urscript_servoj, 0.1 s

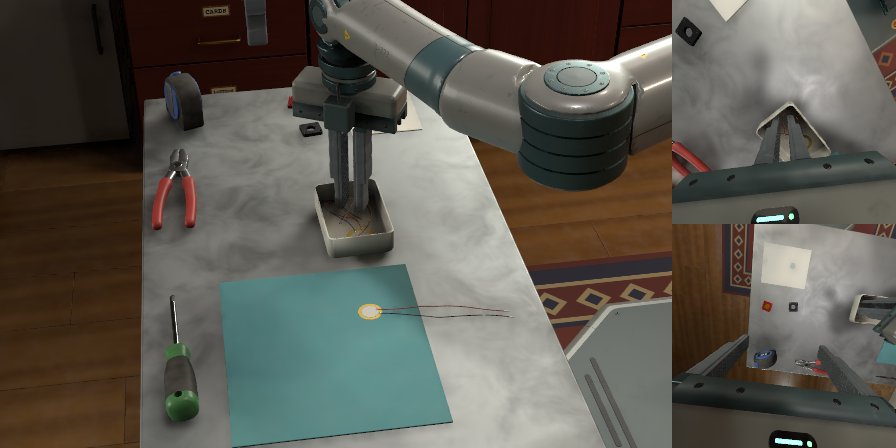R joints 93 15 -71 64 83 -109 48, 733 -104 179, 0 0 -100, 0 100 0, 128. L joints 86 28 -88 94 87 -90 127, 637 119 20, 0 0 -100, -88 48 0, 14. Torso joints 587. Camera 790 1270 813, -9 -81 -58, -99 13 -3
servoj([1.6170, 0.2643, -1.2390, 1.1218, 1.4545, -1.8980, 0.8457]) # right
rq_move(0) # right
servoj([1.5096, 0.4919, -1.5417, 1.6376, 1.5141, -1.5698, 2.2117]) # left
rq_move(227) # left
set_torso([0.587])

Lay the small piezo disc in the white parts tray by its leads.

servoj([1.5119, 0.4923, -1.5404, 1.6379, 1.5163, -1.5719, 2.2118]) # left
